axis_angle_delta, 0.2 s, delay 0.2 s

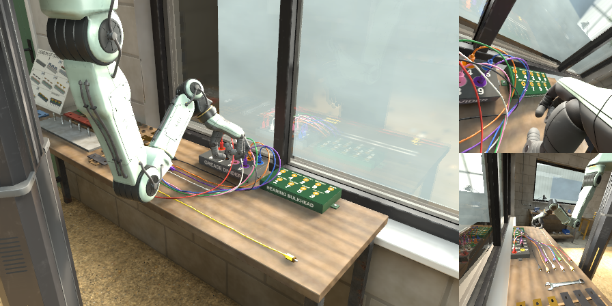R 437 287 134, -3 -15 -99, 98 -20 0, 12, tips 22 34 129, 24 78 131, 8 53 90, -14 49 80. Base. Camera 182 -883 742, 19 88 -44, 98 -21 0

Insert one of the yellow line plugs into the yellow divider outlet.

position: 2.2 -11.9 -2.0; rotation: 0.31 -0.12 -0.94 38.8; gripper: 1.3; thumb: 0.0 0.0 0.0; index: 0.0 0.0 0.0; middle: 0.0 0.0 -0.1; ring: 0.0 0.0 0.0
base: 0.0 0.0 0.0
